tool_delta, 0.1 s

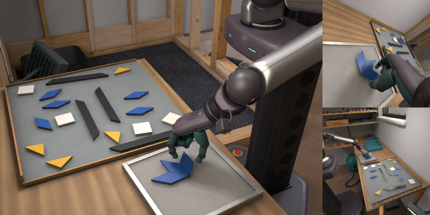R 61 604 669, 0 100 -2, -96 0 27, 27, tips 15 18 124, 15 76 125, 7 43 74, -10 41 65, -21 39 60. Base. Camera 650, 0 57 83, 100 0 0

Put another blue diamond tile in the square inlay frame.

R490525479500500500499t500501500i500500500m500500500r500499500l501500500 B500500500
